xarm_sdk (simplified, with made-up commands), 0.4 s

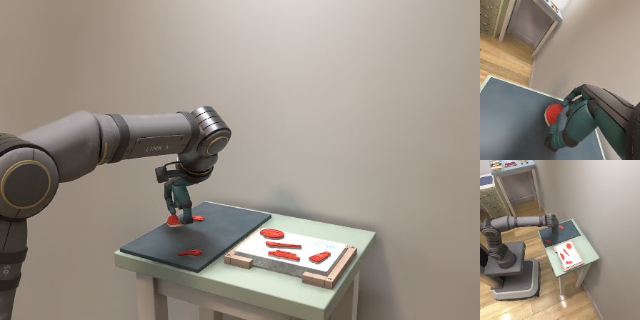R 465 115 29, 0 0 -100, 25 97 0, 22, tips 13 15 90, 13 64 91, 6 36 59. Base. Camera -47 -595 378, 66 70 -26, 73 -69 -1
arm.set_servo_cartesian([464.8, 114.9, 28.9, -179.9, 0.0, 165.5])
arm.set_gripper_position(235)
arm.move_thumb(13.0, 15.3, 90.4)
arm.move_index(13.4, 63.9, 91.2)
arm.move_middle(5.5, 36.4, 59.1)
base.move(0.0, 0.0, 0.0)

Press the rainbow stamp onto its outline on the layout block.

arm.set_servo_cartesian([482.0, 77.9, 46.0, -179.9, 0.0, 143.7])
arm.set_gripper_position(220)
arm.move_thumb(13.1, 16.4, 89.8)
arm.move_index(13.5, 62.6, 90.8)
arm.move_middle(5.5, 36.4, 59.6)
base.move(0.1, 0.1, 0.0)
